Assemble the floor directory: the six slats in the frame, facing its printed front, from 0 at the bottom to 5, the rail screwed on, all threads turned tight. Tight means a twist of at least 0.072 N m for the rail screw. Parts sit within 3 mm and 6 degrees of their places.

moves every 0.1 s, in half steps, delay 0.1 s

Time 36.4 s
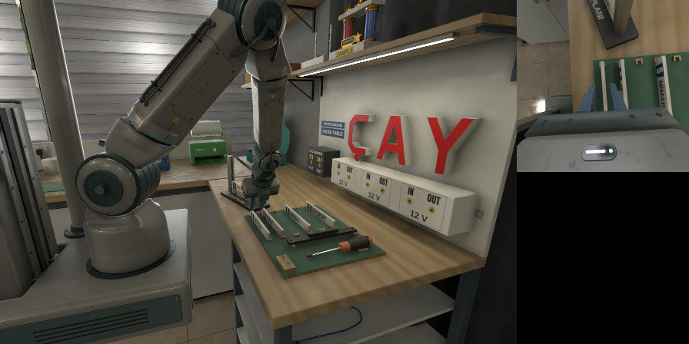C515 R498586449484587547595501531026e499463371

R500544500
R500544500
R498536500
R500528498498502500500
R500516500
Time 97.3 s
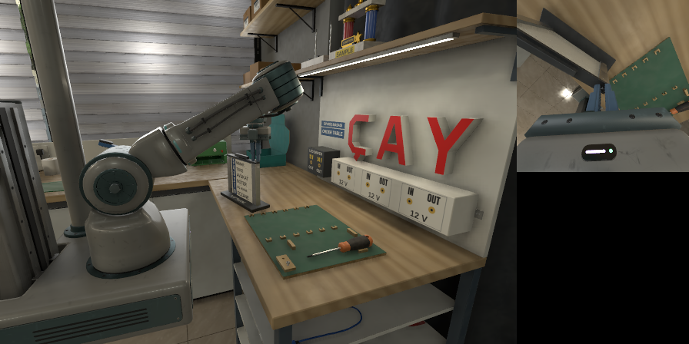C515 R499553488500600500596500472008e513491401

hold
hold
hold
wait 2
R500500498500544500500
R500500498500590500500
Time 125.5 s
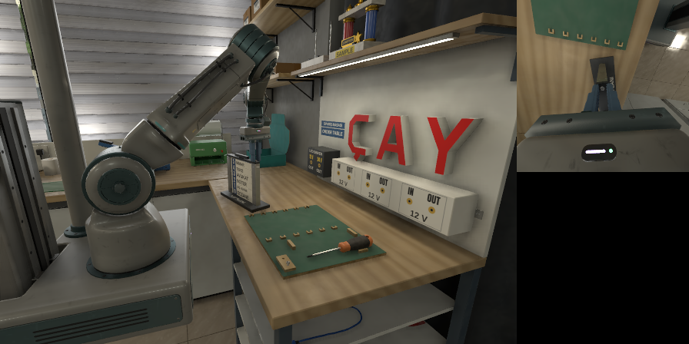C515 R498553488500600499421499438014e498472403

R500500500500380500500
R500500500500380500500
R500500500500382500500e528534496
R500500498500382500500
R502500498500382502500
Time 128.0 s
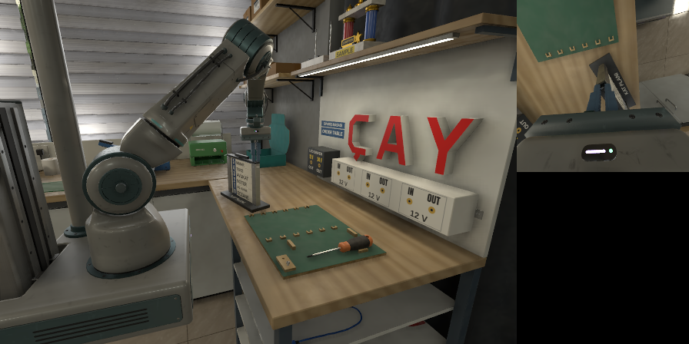C515 R499553488500600499400500493007e495470404

R498500500500618500500
R496500499500618500500e467480511
R496500499500618500500
R496500499500618500500
R496500499498618500500
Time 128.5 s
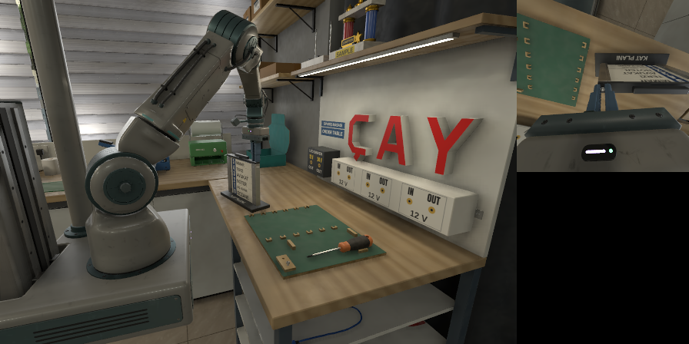C515 R499553488500600500444500583007e487464406

R496500499498618500500e471486512
R496500499500618500500
R496500499500618500500
R496500499500618500500
R496500501500618500500
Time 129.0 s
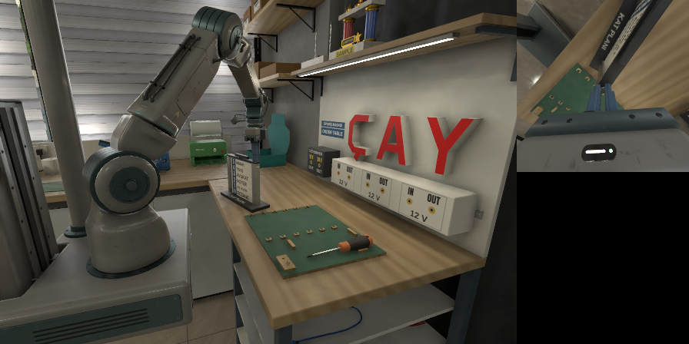C515 R499553487500600499542501591008e479460409

R496500501500618500500e475494511
R496500501500612500510
R496500499500574500500
hold
R502500498500506500500
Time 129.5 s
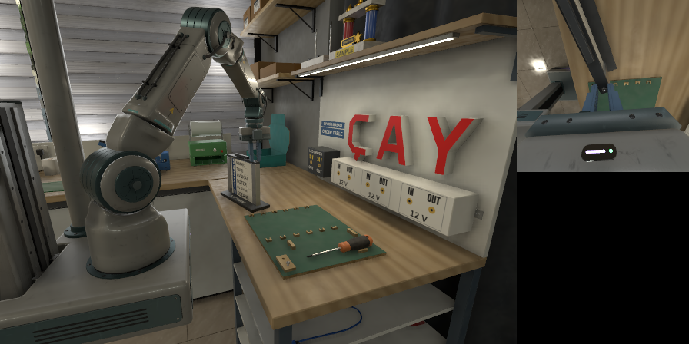C515 R498553488500600499596500529018e472459412

hold
hold
hold
R500478498500492500500
R502456490500482500505
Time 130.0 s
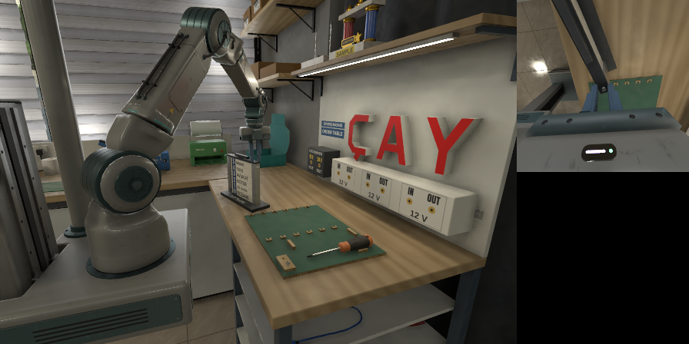C515 R498553488500600499596500528018e472459412

R506444464500466500500
R513452433500452500500
R519472406500446500500
R522490392500446502500
R521498388500444502500
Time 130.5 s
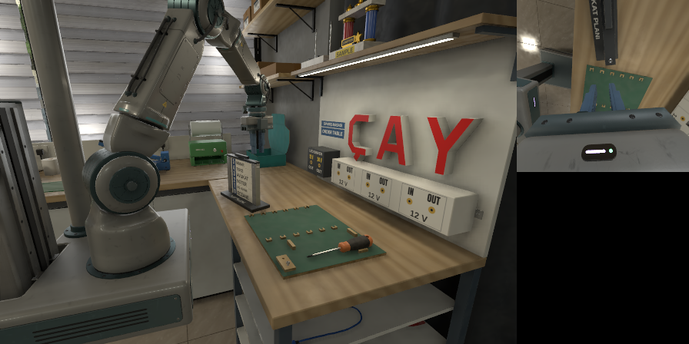C515 R501543473500600500580500560023e470451400

R522500390500440500500
R522506394500436500500
R519512396500434500500
R520524400500434502500
R519532404500432500500
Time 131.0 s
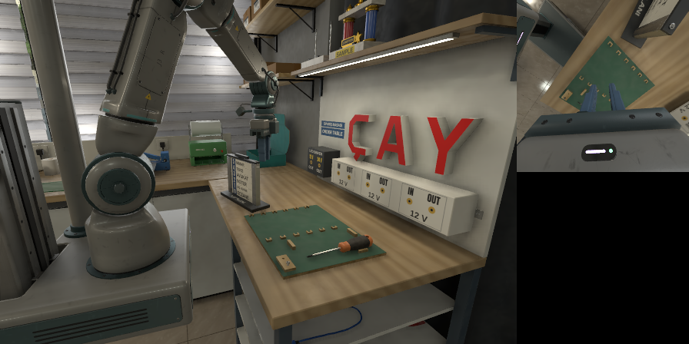C515 R506544446500600500538500593023e464444383

R519544408498432500500e500494465
R518552412498432500500
R517560414500434500500
R519566414500434500500
R517568414500434500500
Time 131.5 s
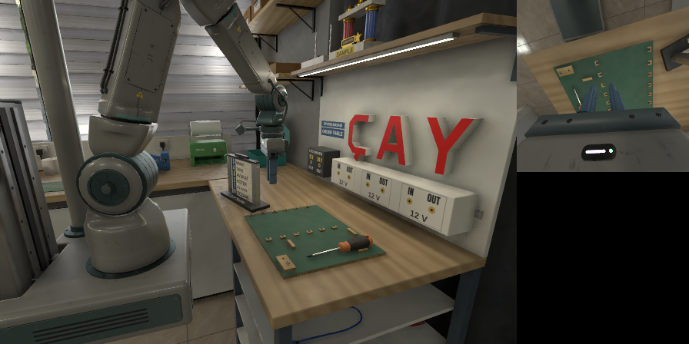C515 R511557423500600500480500598023e463442374

R517568416500434500500
R517566416500434500500
R517566416498434500500
R517568416498436500500
R516570418500438500500
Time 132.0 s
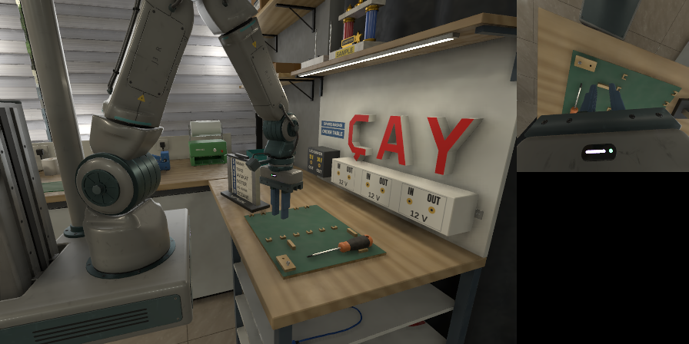C515 R515574401499600500430500571023e473445367

R514570429500442500500
R512564445500448500500
R507554467498468500500e547530484
R504540482e535522498
R501522494
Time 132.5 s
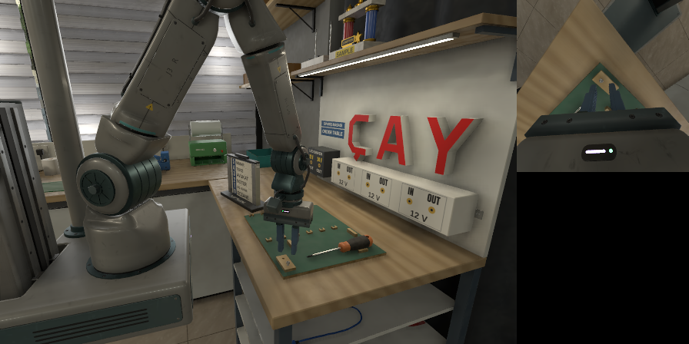C515 R518590387499600500407499537023e487453359

R500508498
hold
hold
hold
hold
R500510500
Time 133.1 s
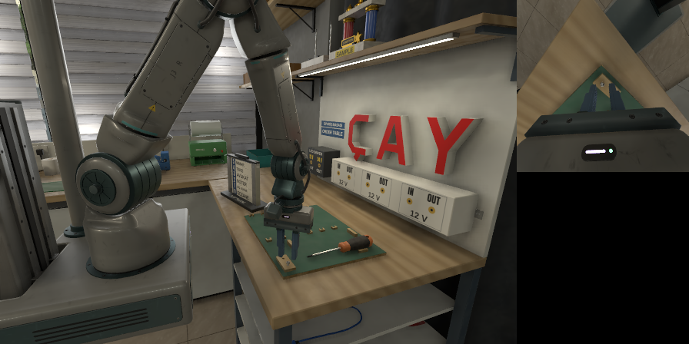C515 R518592387499600499407499538023e490455360

R500522500
R502526500
R502520498
R500512498
hold
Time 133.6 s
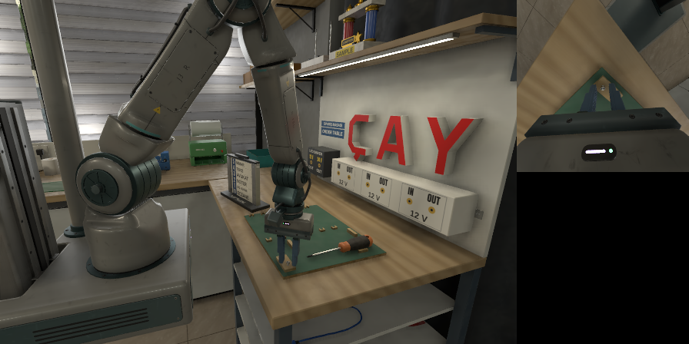C515 R518597387499600499407499538023e493457362

hold
R500500500500500500478
hold
hold
hold
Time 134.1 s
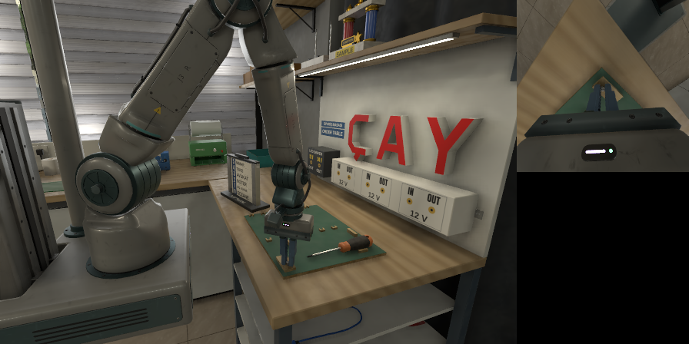C515 R518597387499600499407499538008e494457363

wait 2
R500478500500494500500
R499452504500486500500
R495426515502472500500
R487418532502456500500
R479422557500446500500
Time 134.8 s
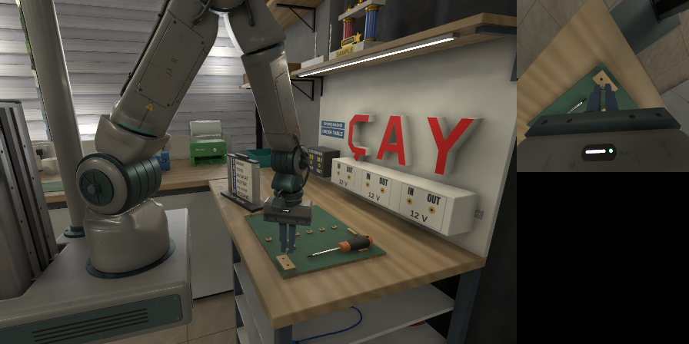C515 R517587389499600500403499525008e487453359

R472434580500444500500
R468446595500446500500
R466452597502448500500
R466454599502448500500
R466454599500448502500
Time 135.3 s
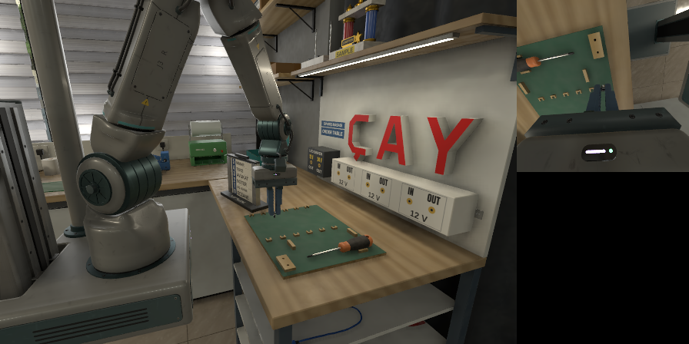C515 R510571410500600500403500477008e477447361

R466456599500448502500
R466456599500448500500e518510520
R466454597502444500500e524514522
R466454597502440500500
R466456599502438500500
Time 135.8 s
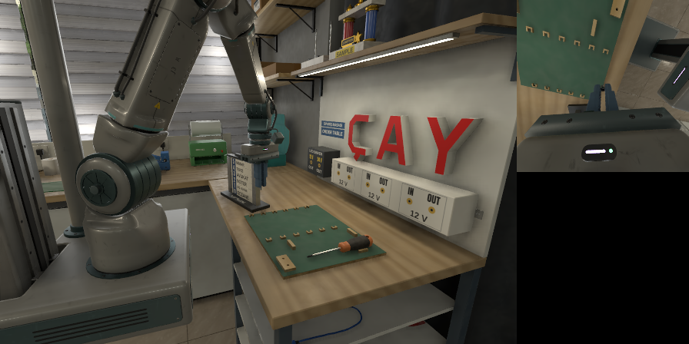C515 R501559435500600499424499435008e479448367

R466456599500436500500
R468454599500436500500
R468454599500436500500
R466456599500436500500
R463460600500436500500
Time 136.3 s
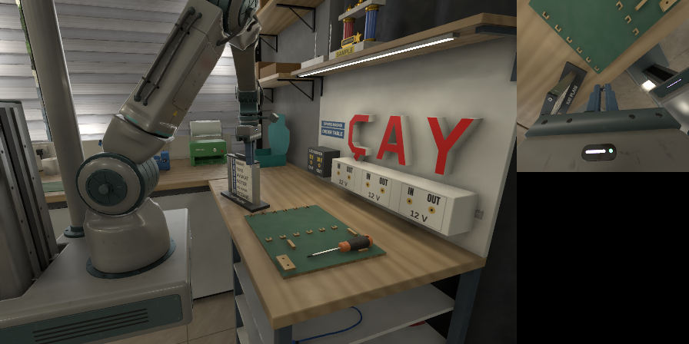C515 R493548460500600499471499404008e487454378

R465466603502436500500
R465474603502436500500
R464482605500434500500e521558591
R462488606500434500500
R461494608500436500500
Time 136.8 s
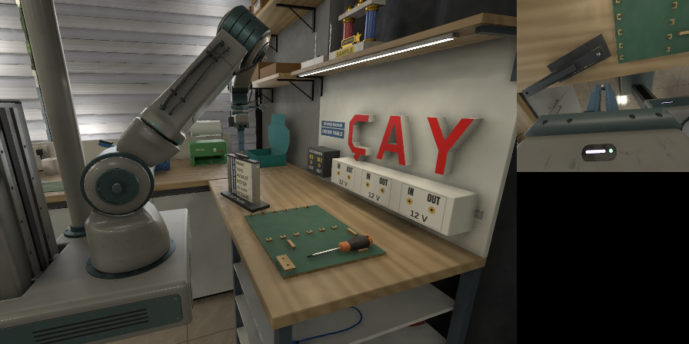C515 R484541486500600499528499404008e494465398

R461498608502436500500
R461500608502436500500
R464502607502436500500
R464502607500440500500
R465506603500444500500
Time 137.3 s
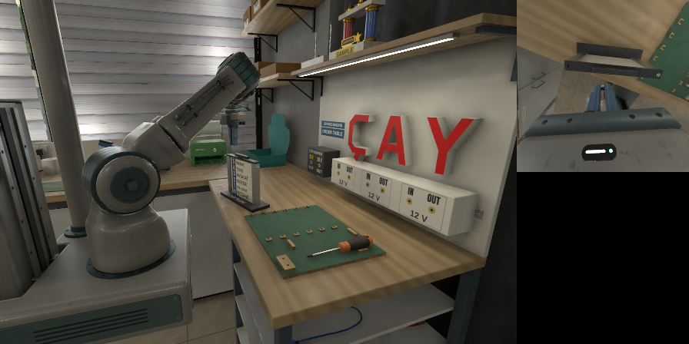C515 R474541514500600499575499434008e489482425

R471514584502450500500
R479520559502456498500
R491520533502472498500
R496520520
R498518510
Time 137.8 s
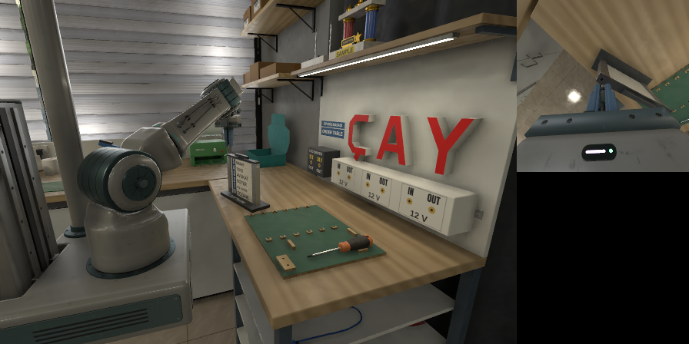C515 R469545530500600499594499465008e474495443

R499512504
hold
hold
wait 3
R500502498
R500508498
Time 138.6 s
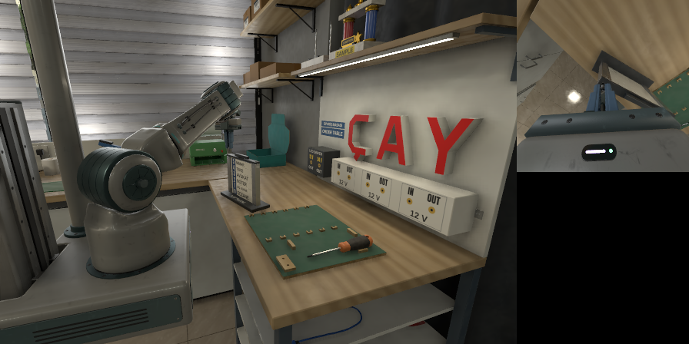C515 R468547531500600499594499465008e473497444

R500510498
R500512500
R500510500
R500512500
R500510500
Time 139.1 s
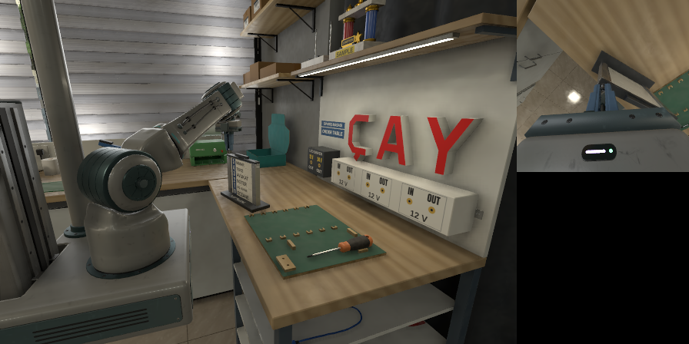C515 R468549531500600499594499465008e474497444

R500512498e510510500
R500510498
R498512500
R500510500
R500510500
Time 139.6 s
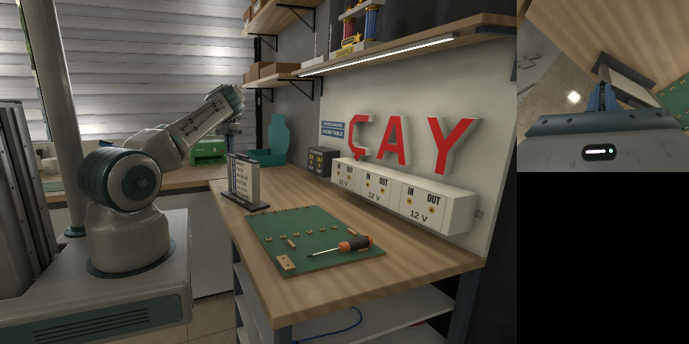C515 R468552531500600499594499465008e476499444

R500508500
R500500500
hold
hold
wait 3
R498500500500544500500
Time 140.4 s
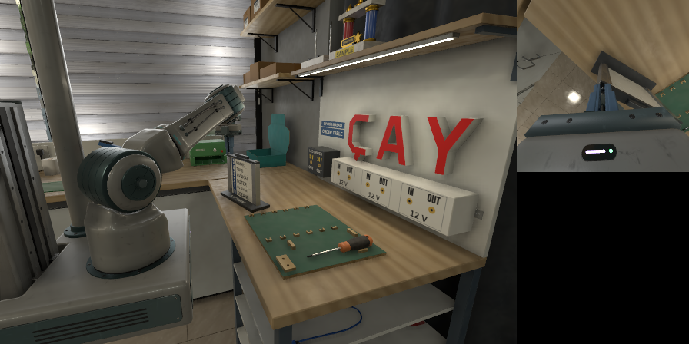C515 R468553531500600499594499465008e476499444

R498500500500590500500
R498500500500614500500
R498500500500616500500
R498500502500616500500e494494499
R498500502500616500500
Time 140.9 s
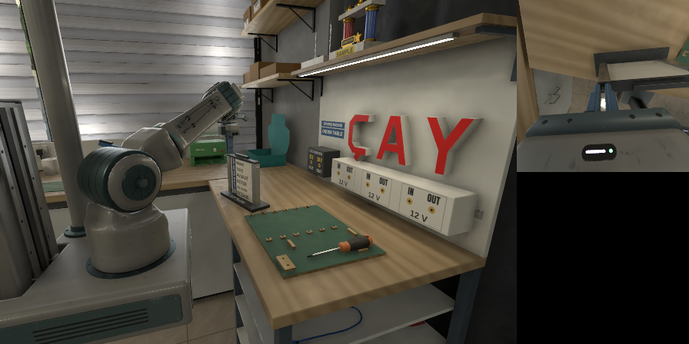C515 R469553531500600499549499413008e475497444

R498500502500616500500
R498500502500616498500
R498500502500616498500
R498500502500616500500e494494501
R498500502500618500500
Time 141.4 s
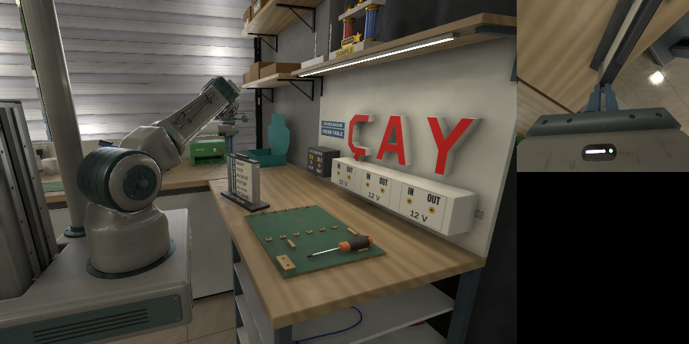C515 R469553531500600499452499413008e472494443

R498500502500618500500
R498500502500616500500
R498500502500616500500
R498500502500616498500
R498500502500616498500e490492500
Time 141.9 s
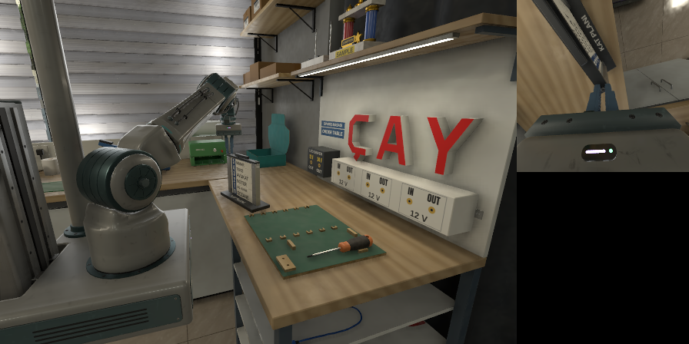C515 R468553531500600499400500496008e470491443

R498500502500616498500
R498500502502616500500
R498500502502616500500
R498500502500616500500
R498500502500616500500
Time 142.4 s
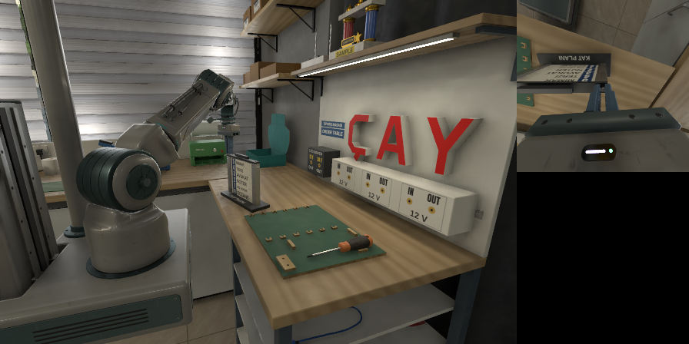C515 R468553531500600499444501583008e467489443

R498500502500616500500e489496502
R498500502500616498500
R498500502500616498500
R498500502500616500500
R498500502500616500500
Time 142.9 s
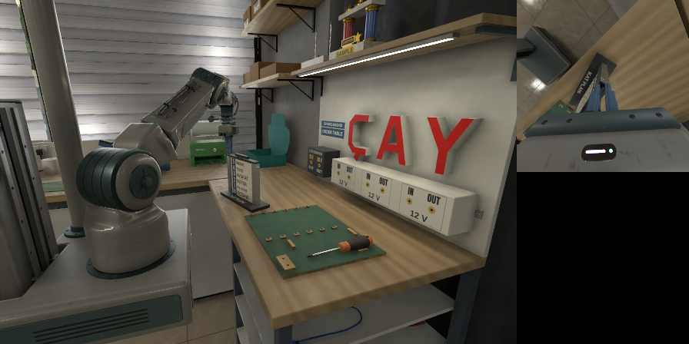C515 R468553531501600499541501591008e463487444

R498500502500618500500
R498500502500602498510
R498500502500526500506e503500497
R498500500500440500500
R502500498500392500500
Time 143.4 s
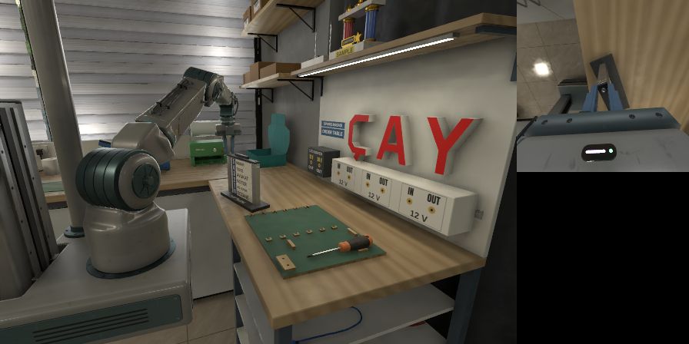C515 R468553531500600499594500535014e459486445

R502498498500382500500
R500498500500380502500
R500500500500380502500
R502500498500382502500
R500500498500382500500e521508497
